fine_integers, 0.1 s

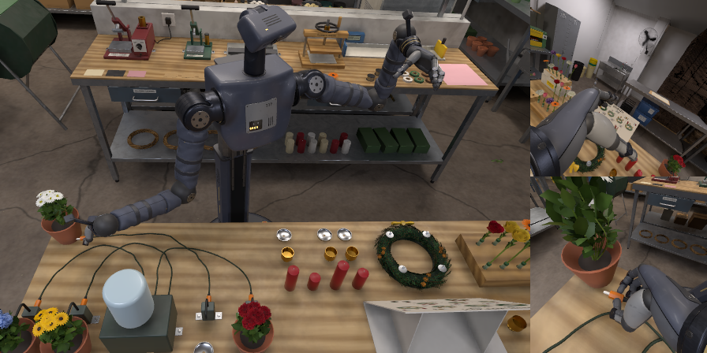R 93 -674 41, -5 -53 -85, -96 26 -10, 3, tips 18 33 107, 18 58 109, 7 44 71, -10 40 63, -21 39 57. L 387 380 605, 48 -78 -40, -88 -44 -20, 96, tips 15 12 123, 21 -106 124, 4 -106 125, -13 -107 122, -28 -104 102. Base. Camera 993 -514 1114, -60 38 -71, 48 88 7
9332,-67400,4140,16142,-21736,5741,317,1814,3263,10713,1823,5794,10852,670,4366,7055,-988,4041,6298,-2078,3916,5676,38667,38036,60535,18880,-13449,13973,9600,1502,1197,12309,2111,-10563,12425,399,-10617,12531,-1256,-10691,12154,-2815,-10436,10223,0,0,0

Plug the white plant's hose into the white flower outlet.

10550,-66125,6932,17829,-21063,6488,0,1914,4563,10013,2123,4394,10052,668,4365,6824,-996,4054,6149,-2003,3939,5534,38655,38063,60535,18877,-13450,13975,9600,1500,1195,12310,2112,-10563,12425,399,-10616,12531,-1257,-10691,12154,-2816,-10435,10223,-5,0,0
